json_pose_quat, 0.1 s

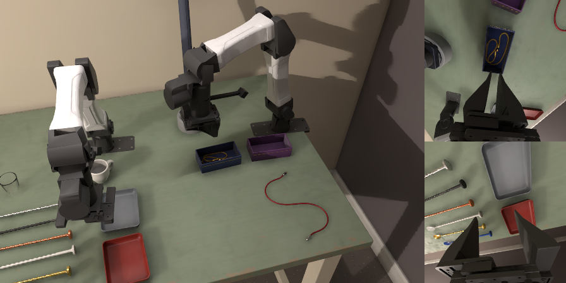R 400 -294 117, 1 -3 -100, 4 100 -3, 75. L 188 47 131, 0 -1 -100, 99 13 0, 16. Camera 1028 -99 924, -71 12 -70, 16 99 0
{"right": {"position": [0.400, -0.294, 0.117], "rotation": [0.005, 0.018, 1.000, -0.013], "gripper": 0.075}, "left": {"position": [0.188, 0.047, 0.131], "rotation": [0.003, 0.660, 0.751, -0.004], "gripper": 0.016}}

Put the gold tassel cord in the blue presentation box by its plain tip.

{"left": {"position": [0.187, 0.051, 0.134], "rotation": [-0.005, 0.660, 0.752, -0.001]}}
